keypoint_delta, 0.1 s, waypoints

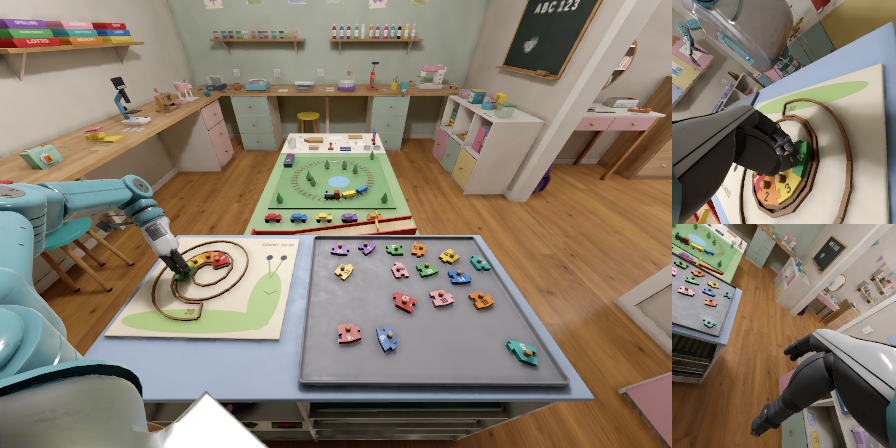R 521 178 -139, 0 100 0, 49 0 87, 96, tips 15 -12 123, 21 106 124, 4 106 125. L -420 487 385, 10 99 0, -74 7 67, 4, tips 14 -38 125, 23 -55 125, 6 -57 126. Base. Head 29 41. Camera 529, 0 65 76, 100 0 0

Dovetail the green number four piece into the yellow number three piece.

R499501499501499500501499500 L506502501492499495485501501t499493498i499503499m499505498 B500500500
